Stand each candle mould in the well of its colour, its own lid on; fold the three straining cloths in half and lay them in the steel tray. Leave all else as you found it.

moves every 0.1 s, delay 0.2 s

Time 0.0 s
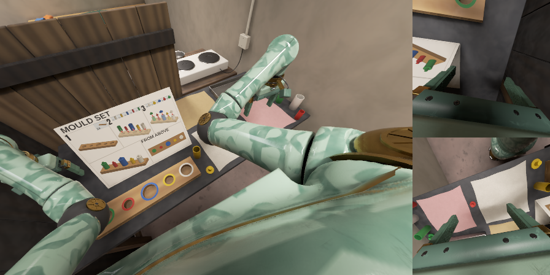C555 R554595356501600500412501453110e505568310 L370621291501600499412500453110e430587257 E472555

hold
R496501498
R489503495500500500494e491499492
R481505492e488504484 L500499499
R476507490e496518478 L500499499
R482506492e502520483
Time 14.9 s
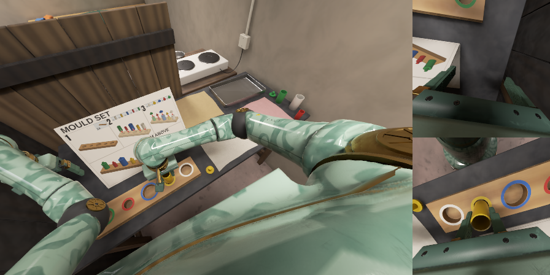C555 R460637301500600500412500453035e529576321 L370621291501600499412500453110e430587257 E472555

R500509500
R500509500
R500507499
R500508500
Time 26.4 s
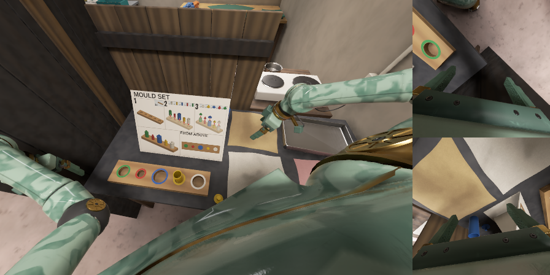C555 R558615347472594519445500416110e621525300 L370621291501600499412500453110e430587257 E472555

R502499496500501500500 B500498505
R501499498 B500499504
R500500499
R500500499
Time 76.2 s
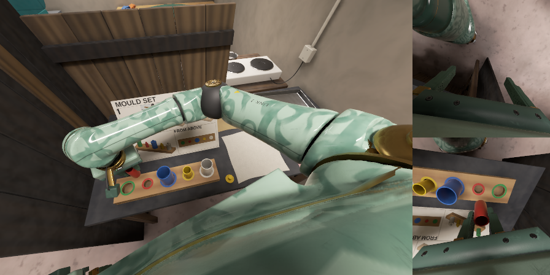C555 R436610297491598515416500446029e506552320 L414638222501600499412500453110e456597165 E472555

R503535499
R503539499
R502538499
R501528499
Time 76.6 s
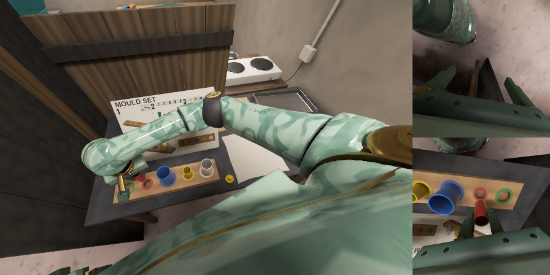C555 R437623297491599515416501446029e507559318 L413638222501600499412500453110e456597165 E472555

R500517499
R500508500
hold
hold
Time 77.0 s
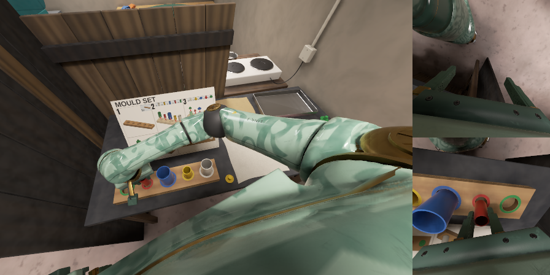C555 R438634297491598515416501446029e508566315 L413638222501600499412500453110e456597165 E472555

hold
R500500500
R499502499
R499503499
R499503499
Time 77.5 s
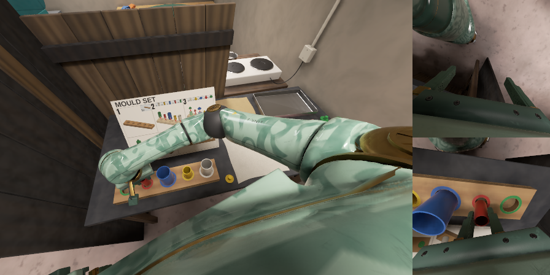C555 R437634297491598515416500446029e508566315 L413638222501600499412500453110e456597165 E472555

R500503499
R500504500
R500505500
R500506500
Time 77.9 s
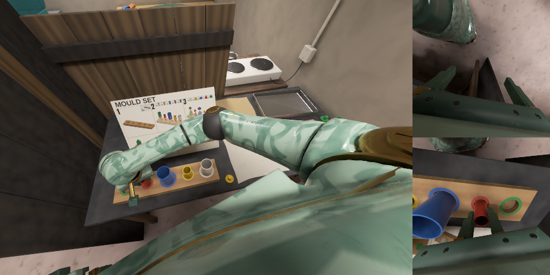C555 R437636296491598515416501446029e508567314 L413638222501600499412500453110e456597165 E472555

R500507500
R500507500
R500507500
R500506500
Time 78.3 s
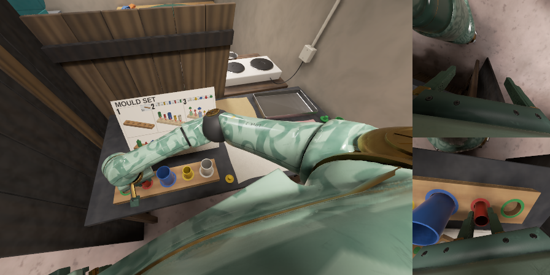C555 R437639296491598515416501446029e508569313 L413638222501600499412500453110e456597165 E472555

R500504500
hold
hold
R500501500500500500511
R501500500500500500523
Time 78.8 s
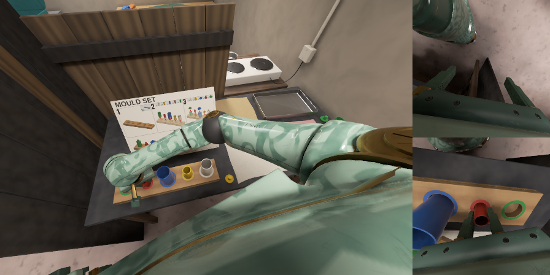C555 R437640296491598515416501446029e507570312 L413638222501600499412500453110e455597165 E472555

R500498500
R500495499500500501503
R501488498
R503480497
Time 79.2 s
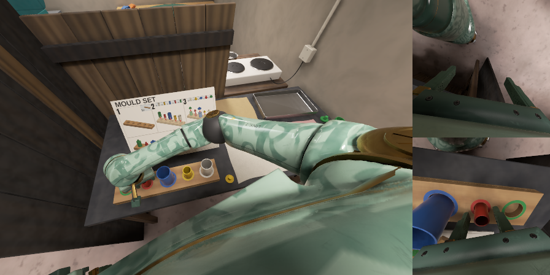C555 R437640296491598515416501446055e508569312 L413638221501600499412500453110e456597165 E472555

R504469496
R504461494
R504460494500500499500
R504465494
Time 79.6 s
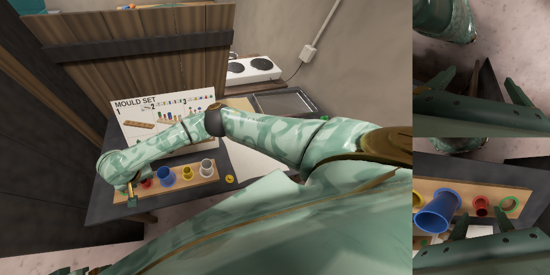C555 R438629295490598515416500446055e508566315 L413638221501600499412500453110e456597165 E472555

R503475496
R501485498
R501493499
R500497499
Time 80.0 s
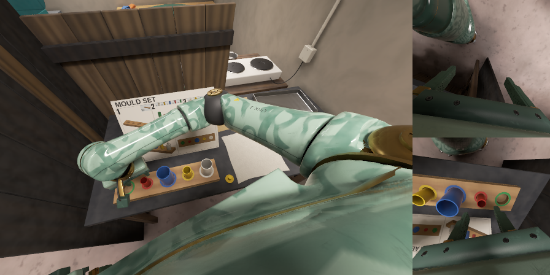C555 R439617293490598515416500446055e507557319 L413638222501600499412500453110e456597165 E472555

hold
hold
hold
B500495497
B500485493
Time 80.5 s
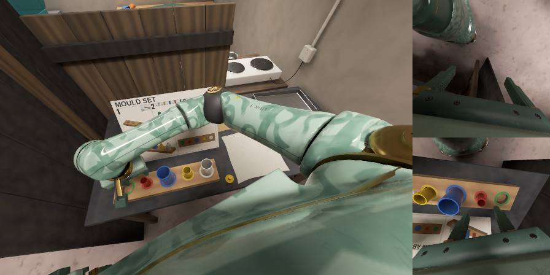C555 R439615293491598515416500446055e507556319 L413638222501600499412500453110e456597165 E472555

B500474487
B499464482
B499456478
B499450475
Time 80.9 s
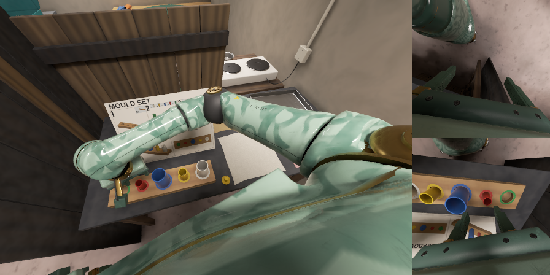C555 R440615293491598515416501446055e508556320 L414638222501600500412501453110e456597165 E472555

B499446473
B499444472
B499444472
B499446474
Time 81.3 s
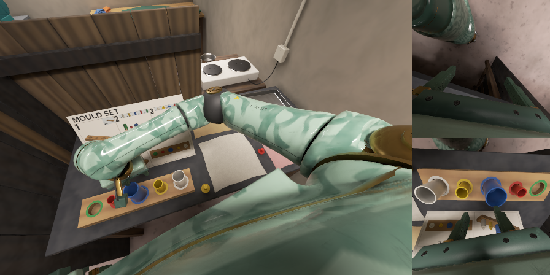C555 R439615293491598515416500446055e507556319 L414638222501600499412501453110e456597165 E472555

B499451477
B499459480
B499468484
R499500499 B500478489
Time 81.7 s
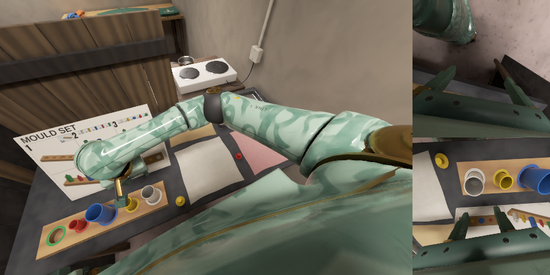C555 R439615292491598515416500446055e507556319 L413638221501600499412500453110e455597165 E472555

B500488494
hold
hold
hold
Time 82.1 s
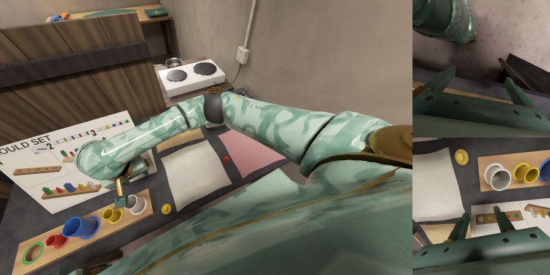C555 R439615293491598515416500446055e506556319 L413638221501600499412500453110e455597164 E472555

hold
R508500506500502500500
R516500511500505500503
R525500518500507500500
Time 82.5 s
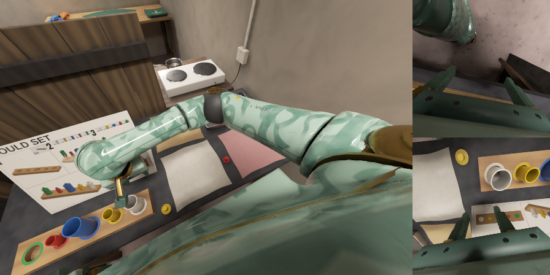C555 R439615293491598515416500446055e507556319 L413638221501600499412500453110e456597165 E472555

R532500524501509500500
R539500530501511500500
R542500532500513500500
R544500533500514500500e545497519
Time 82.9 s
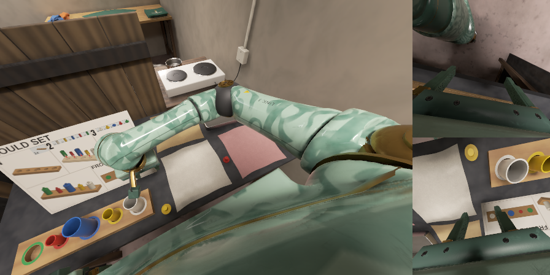C555 R449616300492598516411500454058e516555326 L413638222501600499412501453110e456597165 E472555

R544500533501513499504e546496516
R544500533501513499500e546496512
R545500533501513500500
R545501532500514500500
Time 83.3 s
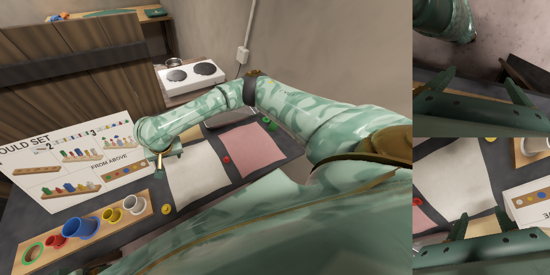C555 R467615314495598518404500472062e535553334 L413638221501600499412501453110e456597165 E472555

R545501531500514499500
R545500531501514499500
R546500529501514500503
R547501528500514500500
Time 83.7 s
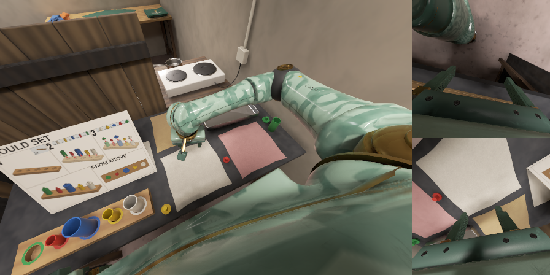C555 R487616327498598519400500492062e556551337 L413638222501600499412501453110e456597165 E472555

R547501527500515499500
R548501526501515499500
R548502525501515500500
R550502524500515500500
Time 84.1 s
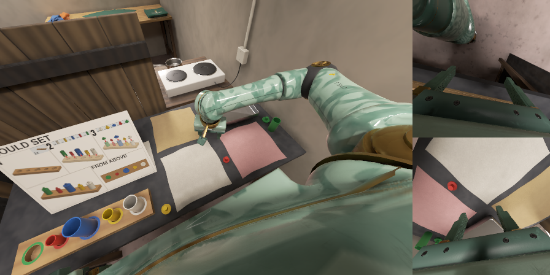C555 R507616340502598520401500513065e576548335 L413638222501600499412500453110e456597165 E472555

R550502523500516500500
R550502521500517499500
R550502520500517499503
R551502520500516500500
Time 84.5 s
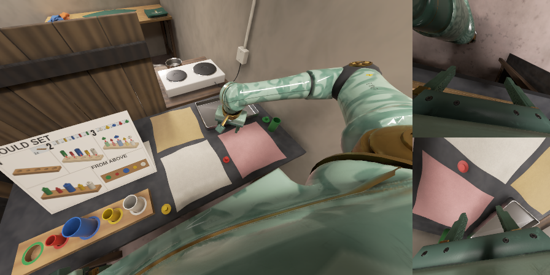C555 R528617350507598519406499535065e593545328 L413638222501600499412500453110e456597165 E472555

R551502520500516500500
R551503519500516500500
R551503519500516499500
R551503519501516499500
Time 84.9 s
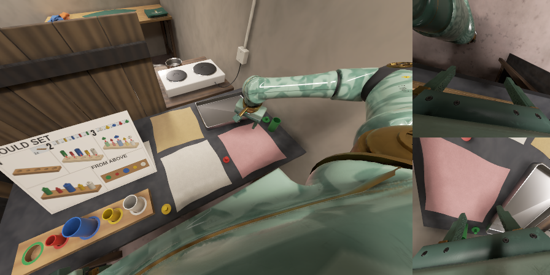C555 R550618358511598517418500557068e605541319 L413638222501600499412500453110e456597165 E472555

R550504519501516500500
R550506519500515500500
R549508519500513500500
R542510516500510500500
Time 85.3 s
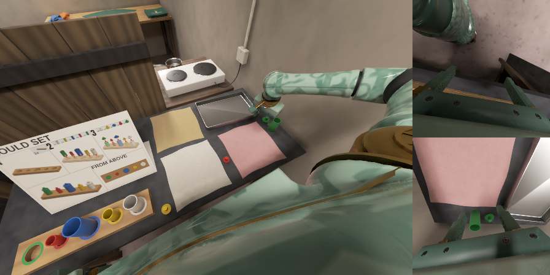C555 R572620366515598514434500575068e612539313 L413638222501600499412500453110e456597165 E472555

R534510512501506499500
R524509508501504499500
R515506505
R507503503500501500500
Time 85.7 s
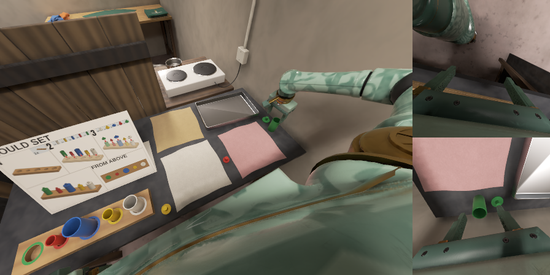C555 R590624373517598511446500584068e613538311 L413638222501600499412500453110e456597165 E472555

hold
hold
hold
R502513499500500500497
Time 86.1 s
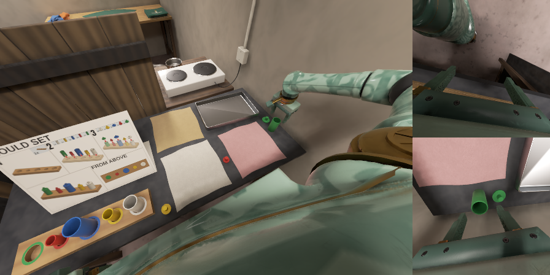C555 R594626375518598511448500585068e613539311 L413638222501600499412500453110e456597165 E472555

R504526500500500500494
R504532502
R504530502
R503518501
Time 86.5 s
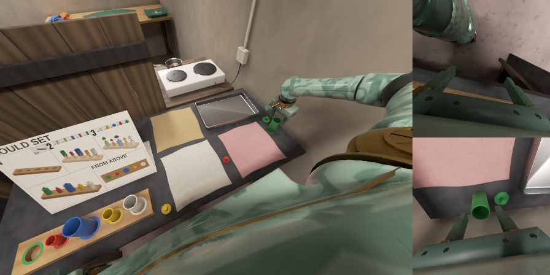C555 R595633375518598510448500585062e612541313 L413638222501600499412500453110e456597165 E472555

hold
hold
hold
R500500500501500500494
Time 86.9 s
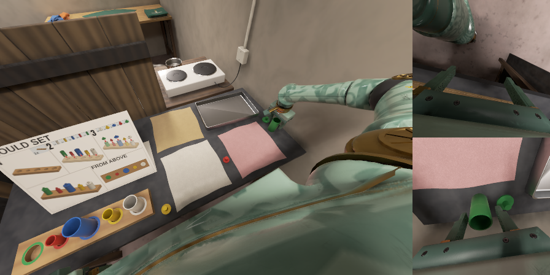C555 R596639375518598511448500585062e609545315 L413638222501600499412500453110e456597165 E472555

hold
R500500499500500500494
hold
R500500500500500500494
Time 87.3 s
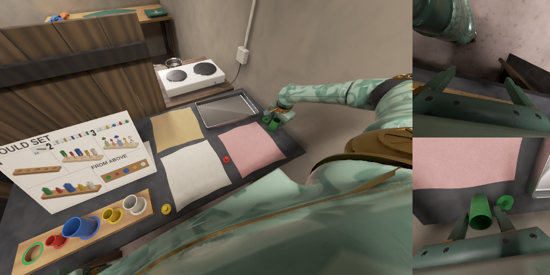C555 R596639375518598511448499585050e609544314 L413638222501600499412500453110e456597165 E472555

hold
R500499500500500500494
hold
R499499500500500500494
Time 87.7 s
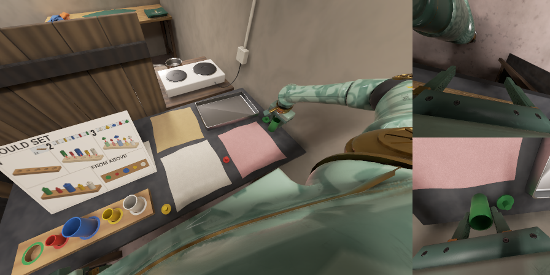C555 R596639375518598511448500585042e609545314 L413638222501600499412500453110e456597165 E472555

hold
R500500500
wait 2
R499490499
R497480499
R492470497500499500500
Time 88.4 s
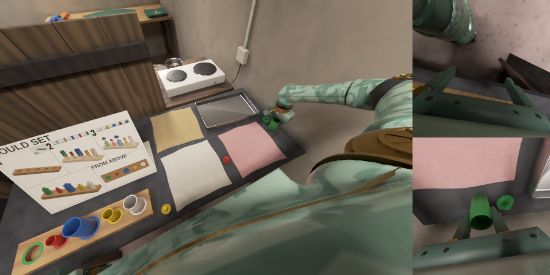C555 R596639375518598511448500585041e609545314 L413638222501600499412500453110e456597165 E472555

R485465494500497500500
R472469489499494500500
R459477485499491500500
R451485483499489499500
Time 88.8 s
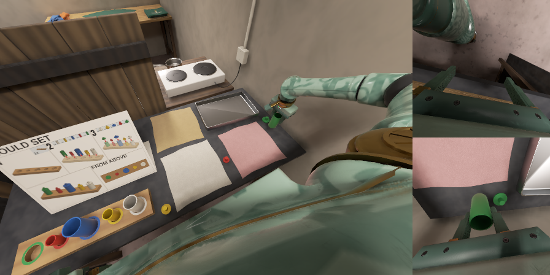C555 R593628374517598512446499584041e613540311 L413638222501600499412500453110e456597165 E472555

R448490482500487500500e492499510
R448492481500486500500e489502512
R448492480500485500500e487505513
R449494479499484500500e484506515
